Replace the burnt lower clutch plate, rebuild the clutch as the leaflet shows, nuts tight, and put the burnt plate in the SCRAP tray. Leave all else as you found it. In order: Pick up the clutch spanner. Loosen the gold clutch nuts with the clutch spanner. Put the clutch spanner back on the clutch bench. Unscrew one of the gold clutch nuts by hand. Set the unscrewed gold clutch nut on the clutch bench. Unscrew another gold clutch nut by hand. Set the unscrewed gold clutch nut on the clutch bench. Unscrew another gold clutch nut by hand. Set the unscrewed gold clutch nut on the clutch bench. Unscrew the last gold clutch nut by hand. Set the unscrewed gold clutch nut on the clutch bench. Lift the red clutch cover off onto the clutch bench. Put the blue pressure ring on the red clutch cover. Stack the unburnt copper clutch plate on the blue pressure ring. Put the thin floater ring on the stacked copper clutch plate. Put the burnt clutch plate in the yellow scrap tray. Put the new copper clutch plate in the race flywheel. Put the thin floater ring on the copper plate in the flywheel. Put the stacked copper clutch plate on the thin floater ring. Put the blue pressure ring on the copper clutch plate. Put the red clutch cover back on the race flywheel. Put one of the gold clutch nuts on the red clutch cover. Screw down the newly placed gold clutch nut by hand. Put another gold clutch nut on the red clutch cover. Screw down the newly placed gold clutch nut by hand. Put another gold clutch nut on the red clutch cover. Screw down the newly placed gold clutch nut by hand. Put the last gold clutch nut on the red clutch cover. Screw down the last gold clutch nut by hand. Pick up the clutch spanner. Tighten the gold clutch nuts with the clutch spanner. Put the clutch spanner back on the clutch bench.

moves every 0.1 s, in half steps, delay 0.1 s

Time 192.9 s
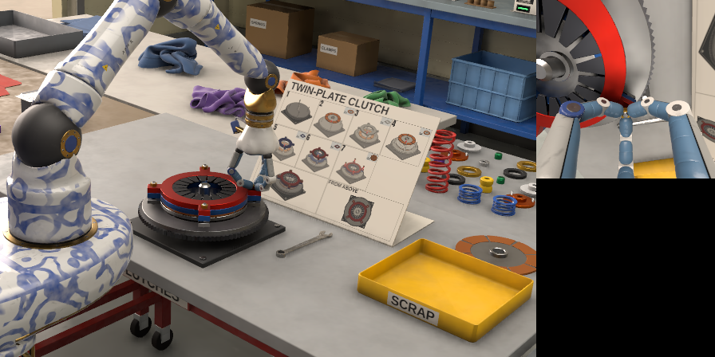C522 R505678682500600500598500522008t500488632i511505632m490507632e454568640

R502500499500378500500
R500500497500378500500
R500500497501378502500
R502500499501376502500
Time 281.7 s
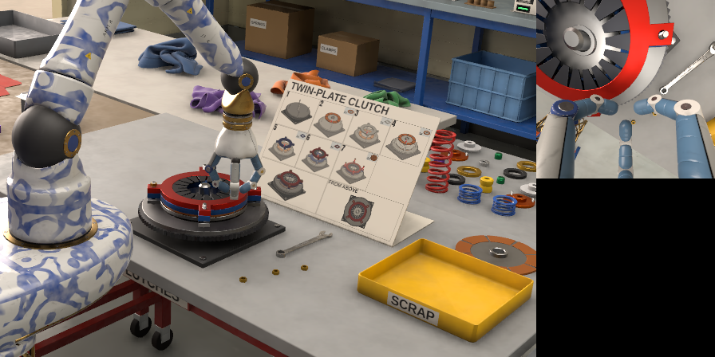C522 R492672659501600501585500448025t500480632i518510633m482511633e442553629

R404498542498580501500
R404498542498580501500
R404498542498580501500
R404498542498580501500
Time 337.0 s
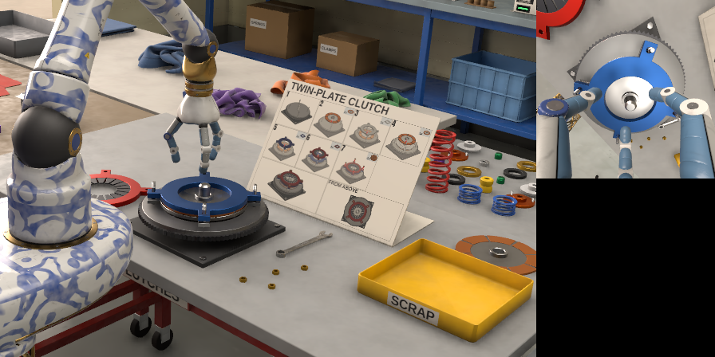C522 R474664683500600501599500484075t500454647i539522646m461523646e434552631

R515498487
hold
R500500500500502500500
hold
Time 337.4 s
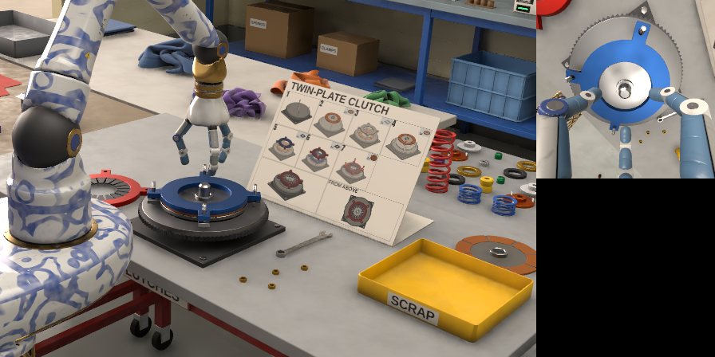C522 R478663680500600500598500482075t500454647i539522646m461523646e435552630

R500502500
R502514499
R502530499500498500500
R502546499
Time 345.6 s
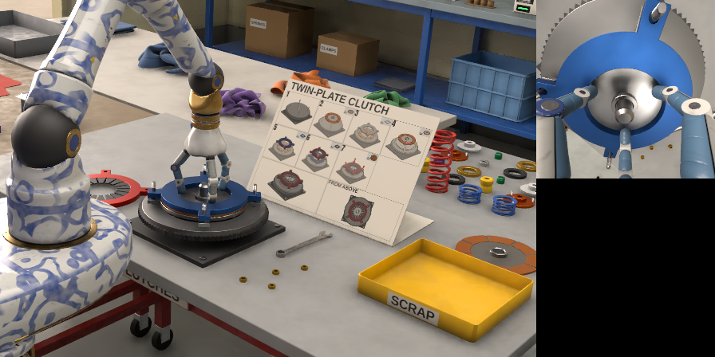C522 R478680680503600500598497483086t500448646i543525647m456525647e438559638

R502480499t500458490
R502468499i543531483
R500454500
R500450500
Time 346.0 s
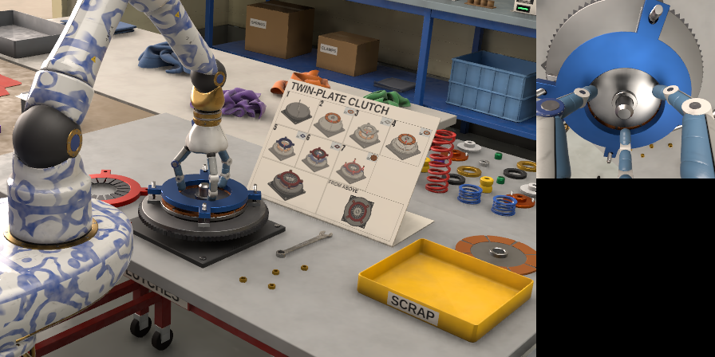C522 R478677679501600499599499483087t500448646i545525647m456525647e438557636

R501456502t500457490
R500468500i543531483
hold
Ri543532483
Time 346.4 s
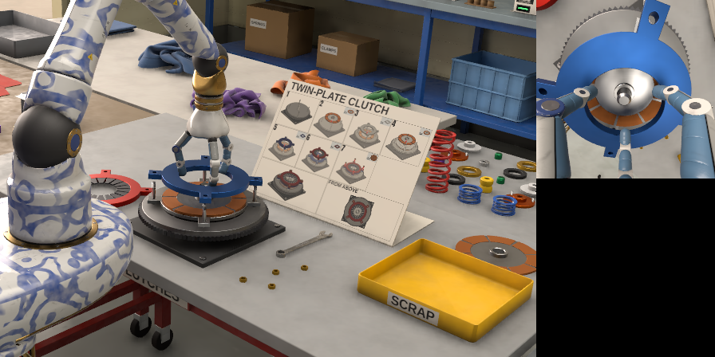C522 R478669679500600500598500483087t500448647i544525647m455525647e437554633

hold
Rm457531483
Rt500456489
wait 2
R500494500
Rt500455489
Ri542532483
hold
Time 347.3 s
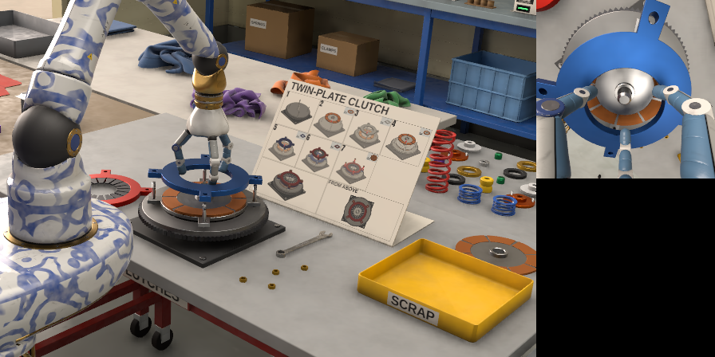C522 R478669679500600500598500483087t500448647i544525647m455525647e437554633

hold
hold
Rt500454488
hold
Ri542533483
hold
hold
Rm457532484
Rm457532483
hold
Rm458532483
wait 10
Rm458533483
hold
hold
R493486504
R482476510
R457478527
R431488542
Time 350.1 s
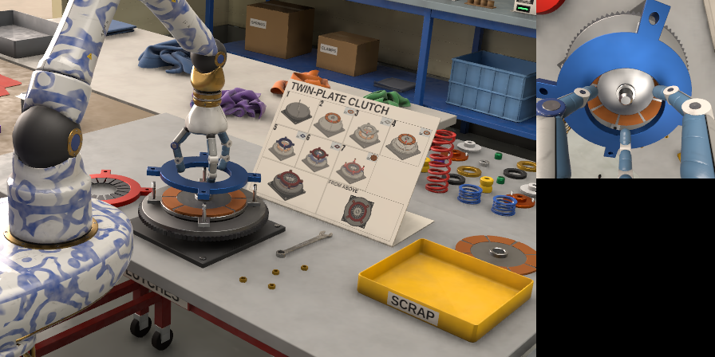C522 R476667681500600500598500483087t500448647i544526647m455525647e435553632

R412496554
R406498559
R406498559500500497500
R406498559
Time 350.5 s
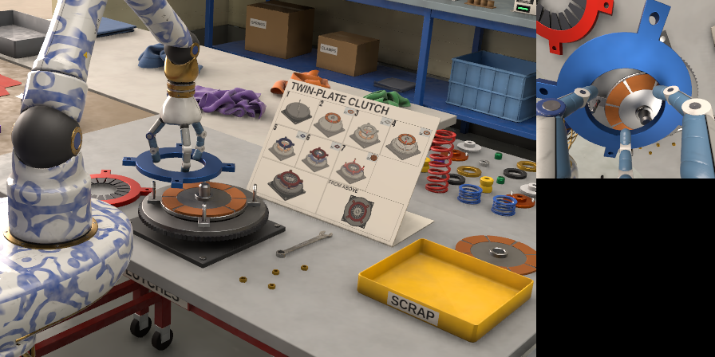C522 R460667691501600500598499482087t500448647i544526647m455526647e428554636

R406498559
R406502559
R407512558
R410524555502500499500
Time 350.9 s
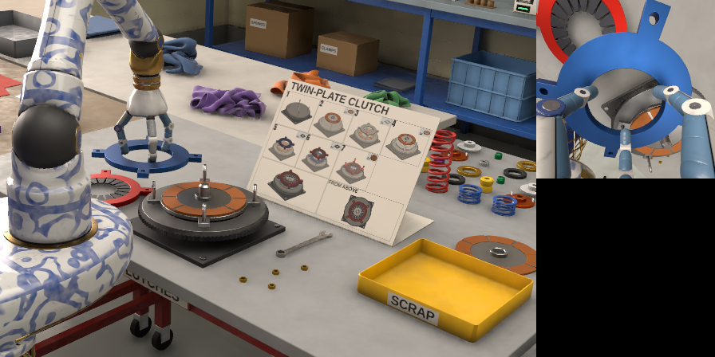C522 R440668704502600499598498482087t500448647i544526647m455526647e418558642

R417542551
R425556548
R434564543
R442564537
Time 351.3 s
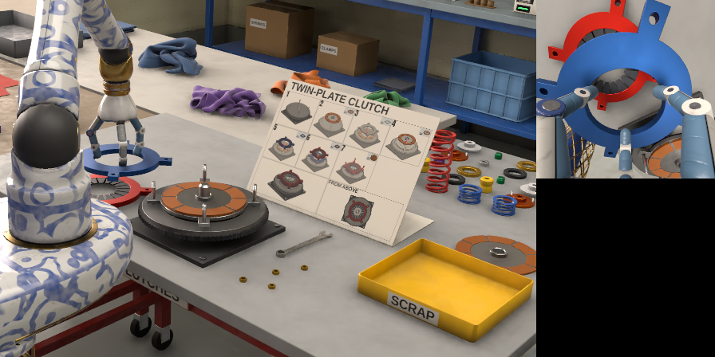C522 R422678716503600499598497482087t500448647i544526647m455526647e410568650

R459558526
R478548514
R491536505
R498530501
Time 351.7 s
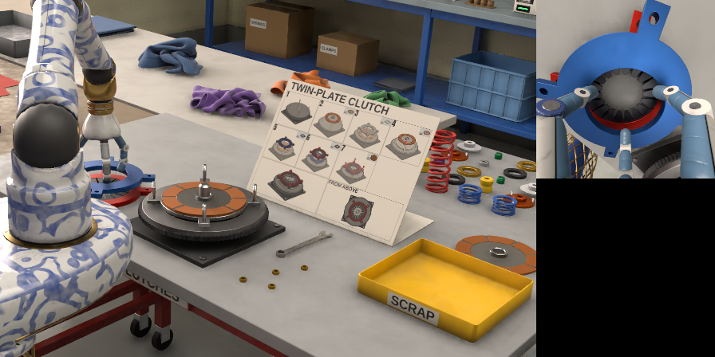C522 R413691722503600499598497482087t500448647i544526647m455526647e405580657

R502522499
R502514499500500500500
R500508497m459533483
hold
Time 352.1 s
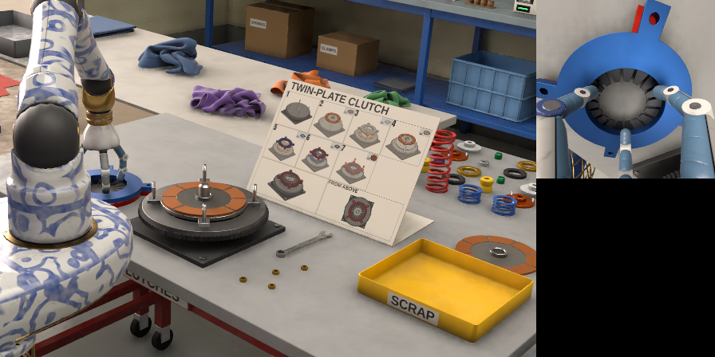C522 R412696723503600500598497482087t500448647i544526647m455526647e405583659

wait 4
Rt500478498i512511498m488511498
Rt500495500i502502499m498502500
Rt500501500i499500499m501500500
Rt500499500i489494499m511494499
Rt500515498i473485494m527485494
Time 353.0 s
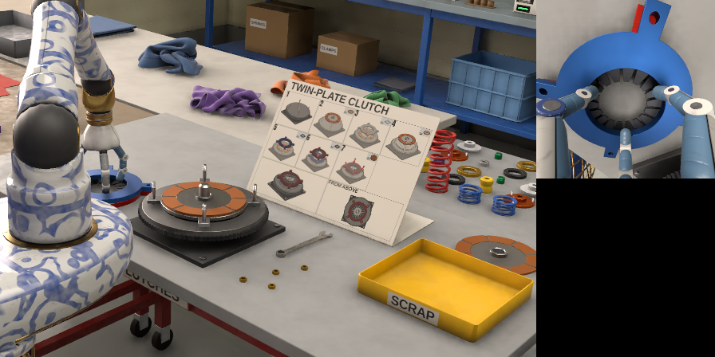C522 R412697723503600500598497482085t500449647i543525646m457525647e405583659

Rt500501500i501500500m499500500
R502500499t500499500
hold
Rt500497500
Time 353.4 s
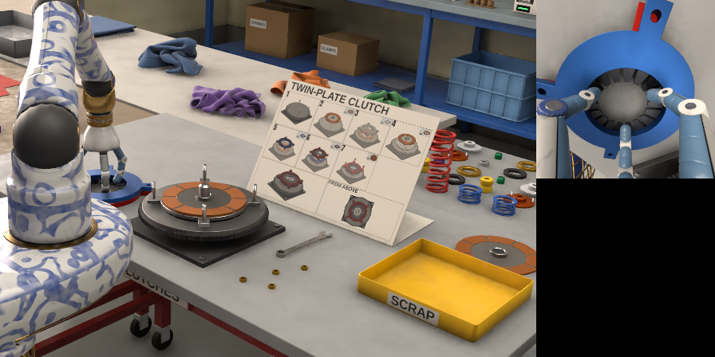C522 R412697722503600500598497482076t500452647i539522646m461522647e405584659

Rt500498500
R500498500t500499500
R500484500m498501500
R500468500t500501500
R500462500m499501500
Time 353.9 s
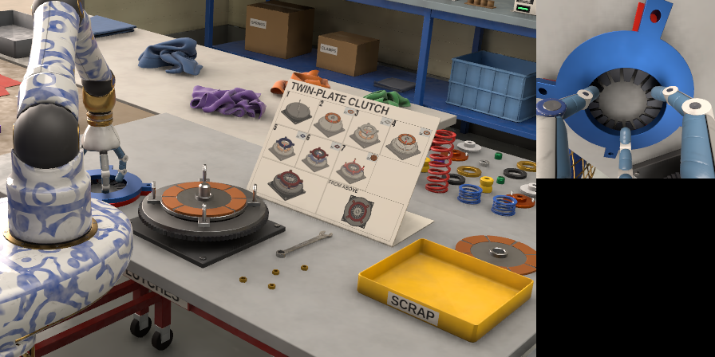C522 R412696722503600500598497482082t500450647i542524646m458524647e405583659

R500466500
R500478500
hold
hold
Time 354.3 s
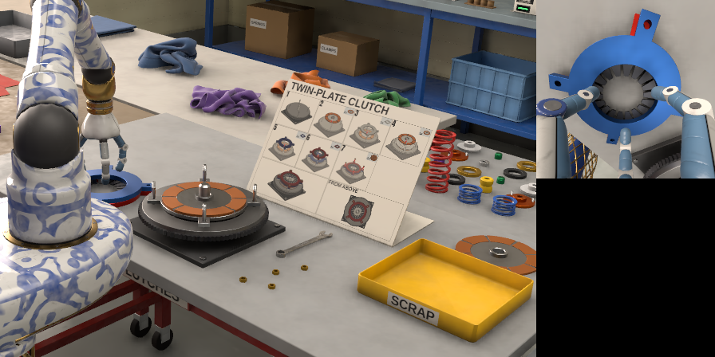C522 R412689722503600500598497482083t500451647i542524646m457525647e405579657

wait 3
Rt500496501i504502501m497502501
Rt500486502i513508502m488507502
Rt500475501i522513501m479512501
Rt500473499i523514499m477513499
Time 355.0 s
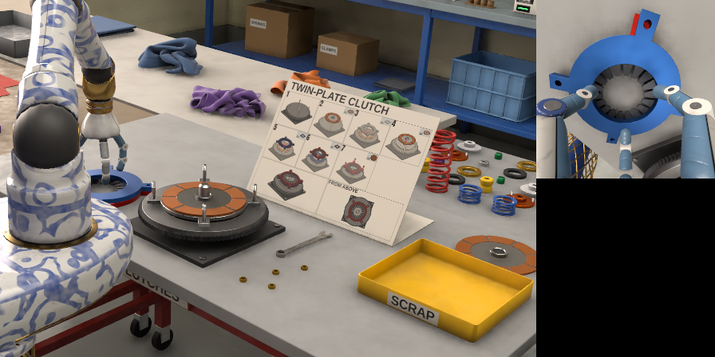C522 R412689722503600500598497482093t500445648i547527648m453527648e405579657

Rt500483498i516509498m483510498
Rt500491498
hold
hold
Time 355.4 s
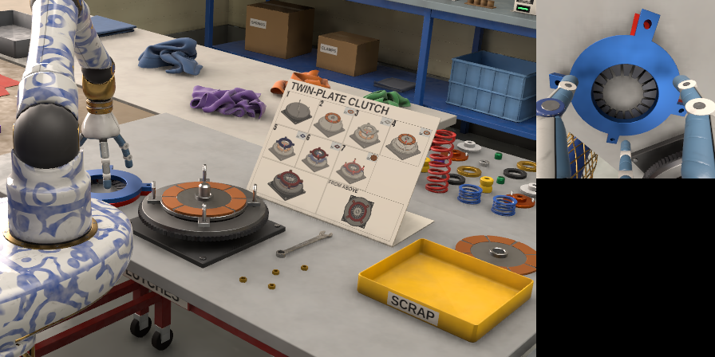C522 R412689722503600500598497482142t500419647i570540647m429541647e405579657

R505496496t500505500i498499500m502499500
R512492492500498500500t500514500i493496500m507496500
R519488488i490494500m510494500
R524486484500498500500t500510500i491495500m509495500
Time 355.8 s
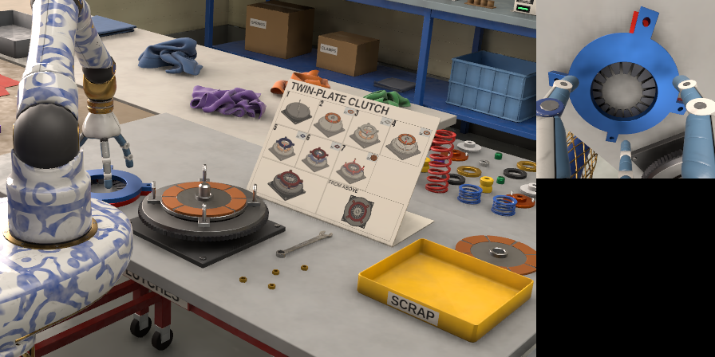C522 R413689722503600500598497483139t500424647i567539647m432540647e406578656

R531484481500496500500t500506500i491495499m509495499
R537480475500496500500t500504500i491495499m509495499
R540478473498494501500t500504500i490495500m509495500
R544474472498494501500t500505500i489494500m510494500
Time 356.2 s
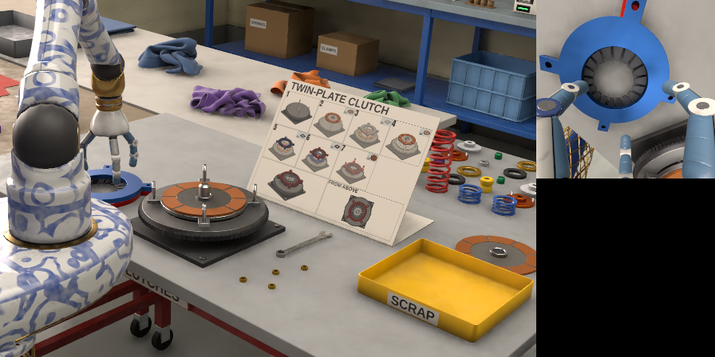C522 R420685718503600500599498485112t500435647i555531646m444532647e409573654

R546474473500494500500t500507500i489494500m511494500
R546476470500496500500t500508500i490494500m510494500
R544476469498496501500t500508500i490494496m510494498
R546474470498494501500t500508500i490494492m510494494
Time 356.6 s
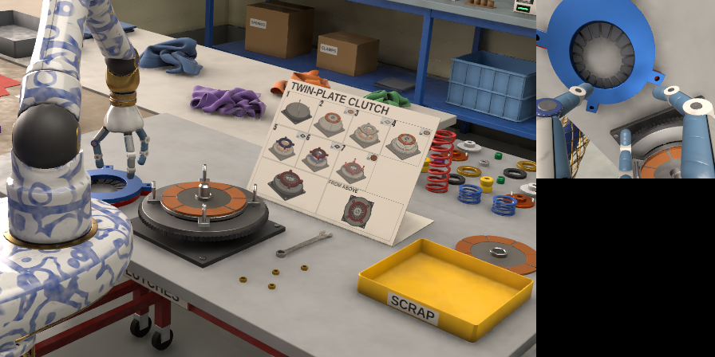C522 R429680712502600501599498489088t500443647i542525646m456525647e414567649

R547474472500494500500t500508500i490494488m510494490
R546478470500494500500t500509499i496497494m505497494
R546480470t500511494i497498495m504498494
R547480472498494501500t500512490m503498496
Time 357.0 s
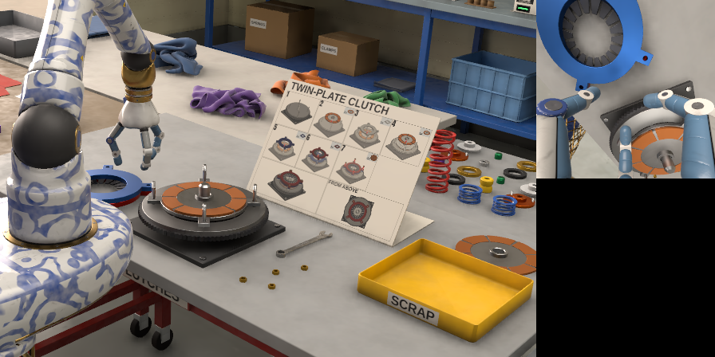C522 R439675705501600501600499493063t500453646i530517636m468518638e420561644

R549480470497494500500t500510491i499500500m501500500
R549482470500494500500t500509497i492496496m508495496
R547484469500494500500t500497502i499500499m501499498
R549486468500494500500t500499499
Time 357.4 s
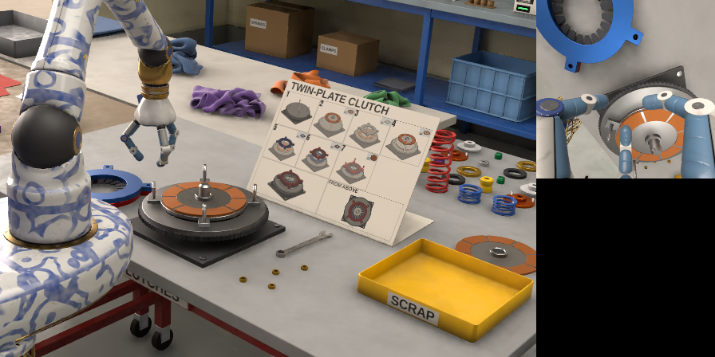C522 R449671699501600501600499497049t500467637i528516634m472516636e425557640

R549486468498494501500t500500496m497502500
R549488468498494501500t500502496
R550488469
R550488469500496500500t500500499
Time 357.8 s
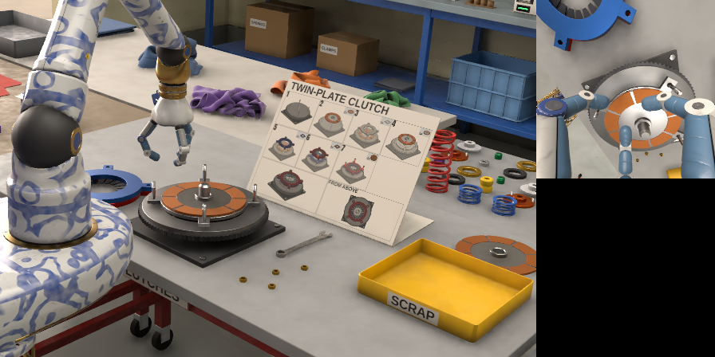C522 R459669692500600500600500502049t500467635i528516633m472516633e430554636

R547488469500494500500
R547490469500494500500
R544490472500494500500
R540492476
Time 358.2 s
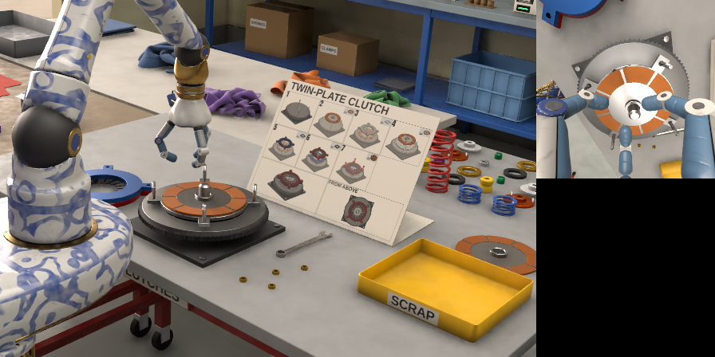C522 R469666685500600501600500506049t500467634i528516633m472516633e434553632

R532494479497496500500
R525494483
R519496488500498500500
R510496494
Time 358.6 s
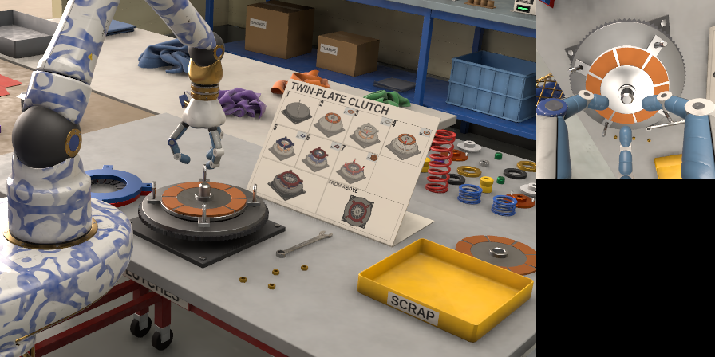C522 R476665681500600500600500508049t500467634i528516633m472516633e437552630

R505498496
hold
hold
hold
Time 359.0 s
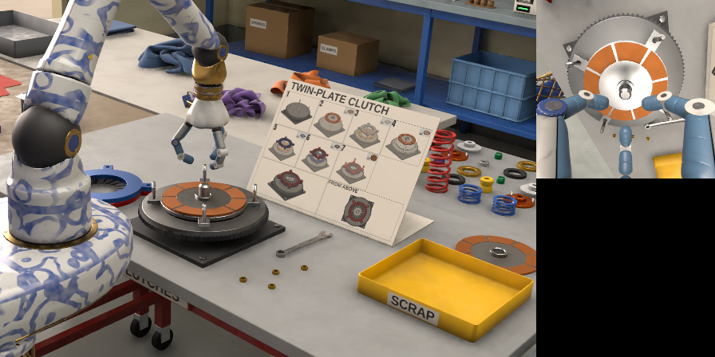C522 R478664680500600500600500509049t500467634i528516633m472516633e438552629

R500514500
R502530499
R502544499
R502552499
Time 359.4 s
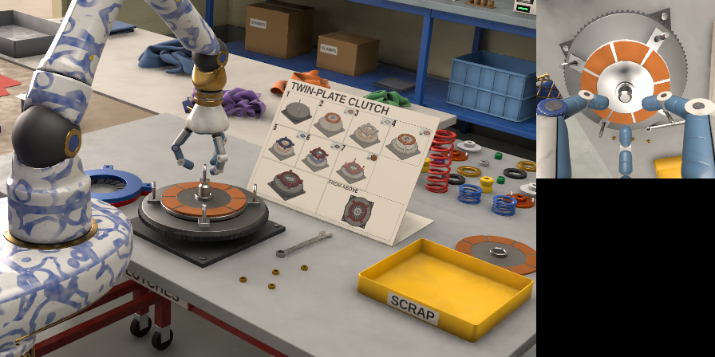C522 R478669679500600500600500509049t500467634i528516633m472516633e439553630

R499558498
R500556500
R500544500
R500532500
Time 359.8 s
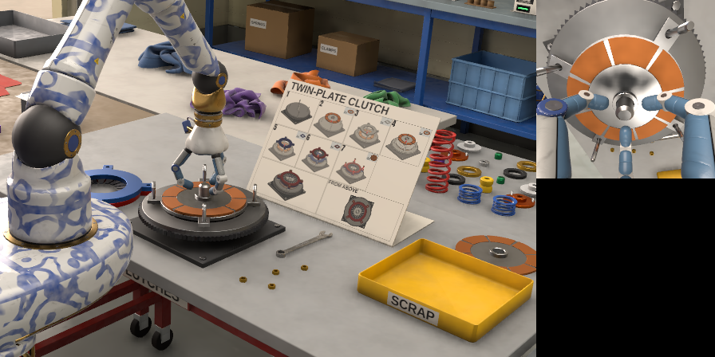C522 R478680679500600500600500509049t500467634i528516633m472516633e442558636

R499524498
R500518500
hold
Ri501500501
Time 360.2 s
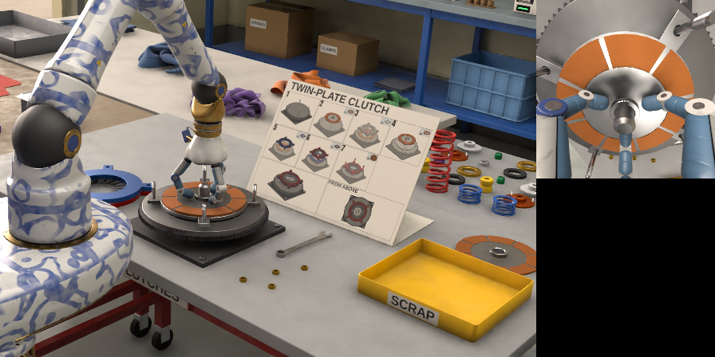C522 R478685679500600500600500509049t500467633i528516633m472516633e443561638

R500504500
hold
Rt500503499i498499500m503499500
R500508500t500505499i496498500m505497500
R500510500
R499510498i496498500m504498500
R499512498i496498501m504498501
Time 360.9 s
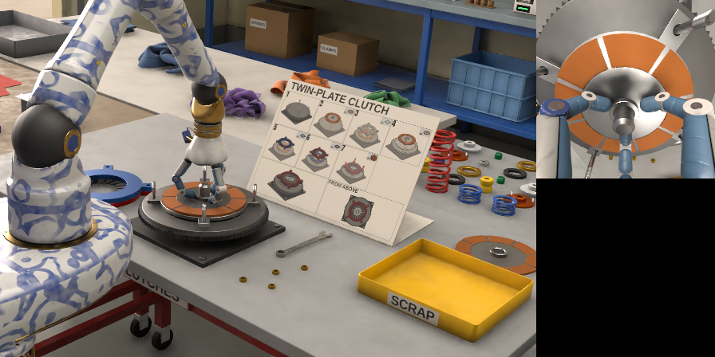C522 R478685680500600500600500509041t500471632i525515632m476514632e443561638

Rt500496501
R499512498i497498501
Ri496498501m504498501
R497514500
Ri496499501
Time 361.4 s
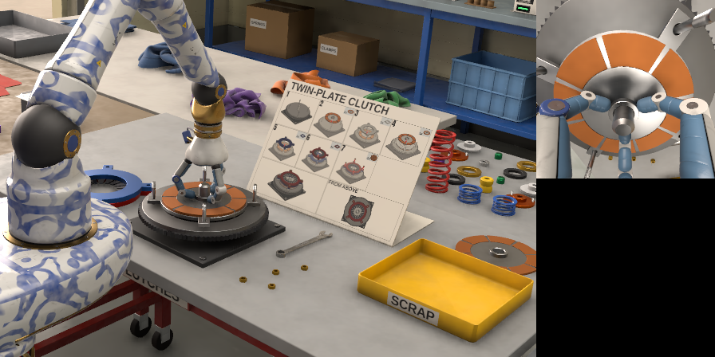C522 R478685679501600501600499509038t500469632i522511632m478511632e444561638

Rt500502500i495499499m505499499
Rt500510497i486494493m514494493
Rt500516493i478489485m521489485
Rt500516493i478489484m522488484
R497512500
Rt500514494i478488485m522488485
hold
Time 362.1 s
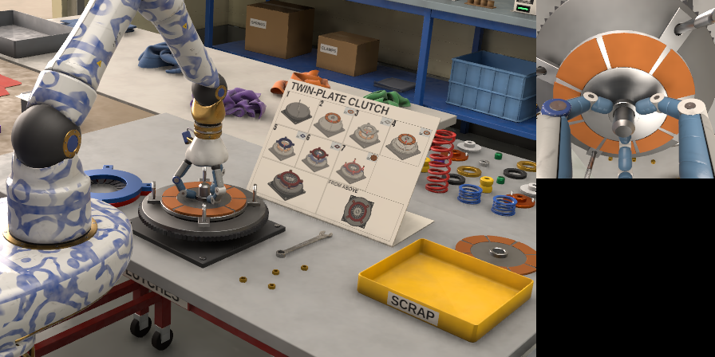C522 R478685680500600500600500509033t500473630i521511630m479511630e444561639

hold
R500500500
R499498498
R497494500
R497486500
R497472500
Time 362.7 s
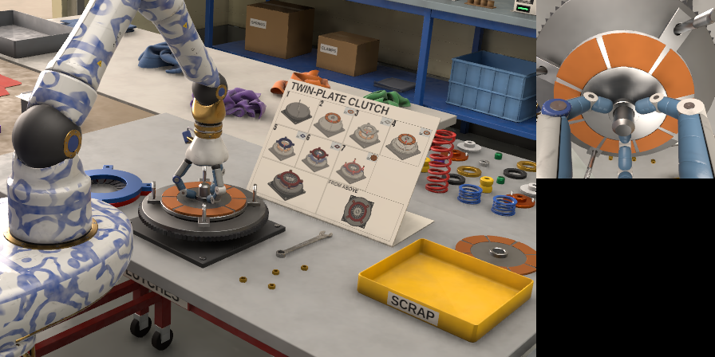C522 R478685679500600500600500509033t500473631i521511631m480511631e444561638

R499460498t500515492i478489483m522489483
R499452498
R500452500
R500460500
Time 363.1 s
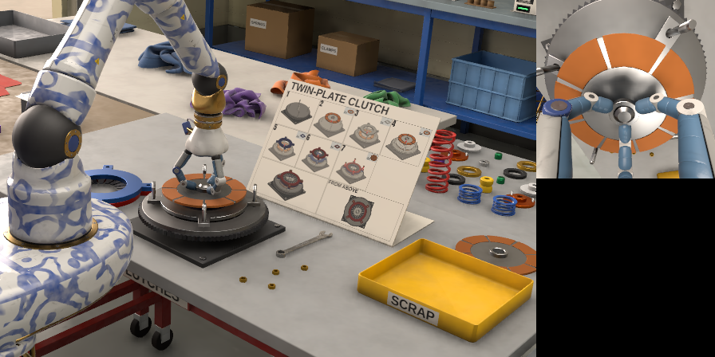C522 R478679679500600500600500509033t500473632i520511632m480511632e442558635

R500470500
R500482500
hold
R500496500
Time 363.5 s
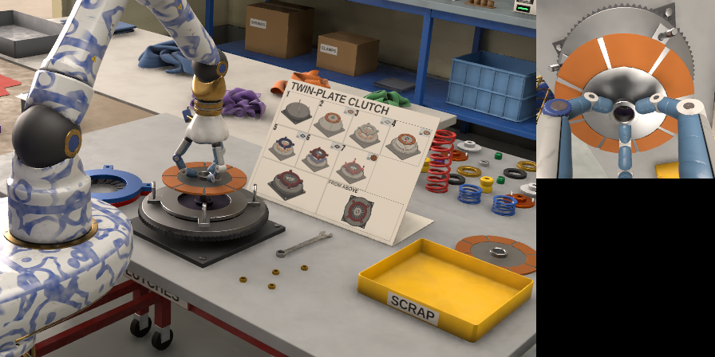C522 R478673679500600500600500509033t500473632i520511632m480511632e440555633

hold
R498494501
R493482504
R481472512
R456478528
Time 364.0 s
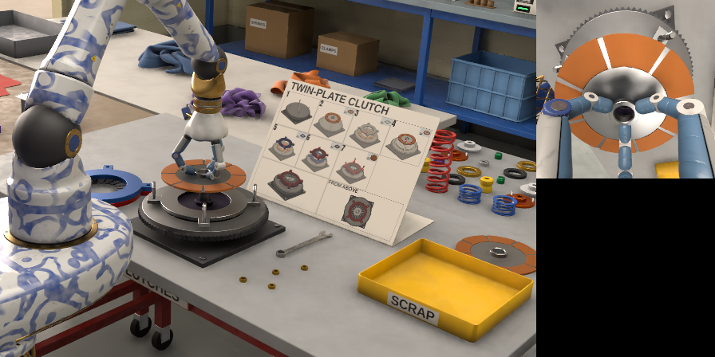C522 R477671680500600500600500509033t500473632i520511632m480511632e439554632

R432492544
R414500554
R409502557
R408500559
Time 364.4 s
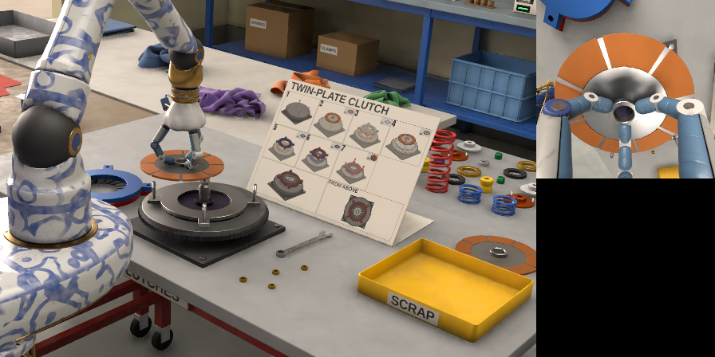C522 R462670690500600500600500509033t500473632i520511632m480511632e433554634

R408500559
R408504559
R408510559500500503500
R411520557
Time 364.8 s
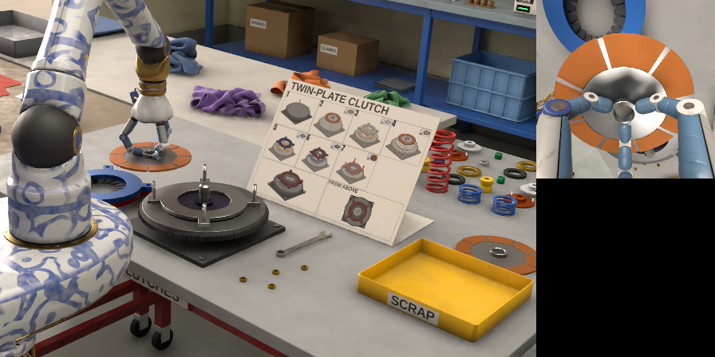C522 R443671703500600500600500509033t500473632i520511632m480511632e424558640

R414530554
R417542551
R422550550
R429554547
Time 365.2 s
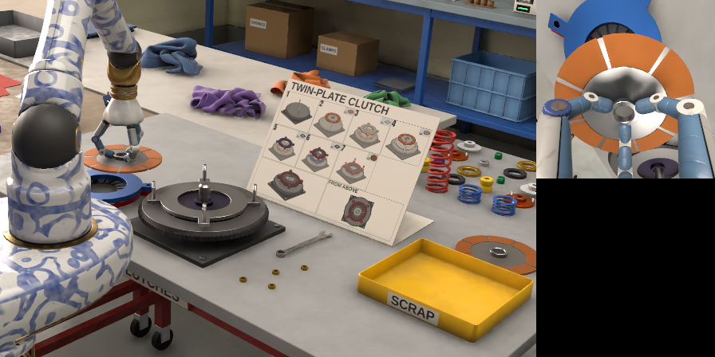C522 R425679715499600499600501509033t500473632i520511632m480511632e416566649

R437552540
R457546527
R478540514
R494534505
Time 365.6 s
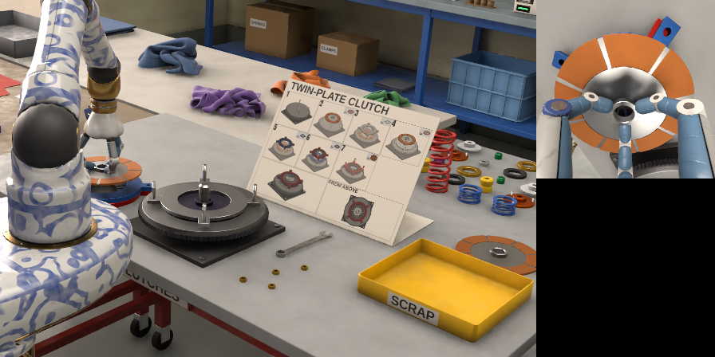C522 R413690722499600499600501509033t500473632i520511632m480511632e410578657

R498530501
R502522499
R502514499
R502506499m523489483
